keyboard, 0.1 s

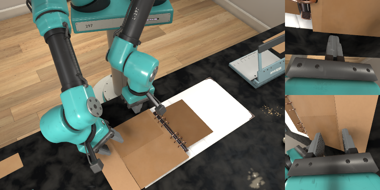R -89 682 382, 57 81 16, -69 57 -45, 45. L -21 704 535, -12 99 2, -83 -9 -54, 0. Camera 729, 0 77 64, 100 0 0

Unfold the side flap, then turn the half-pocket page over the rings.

R> d1 L> d1 f1 s3
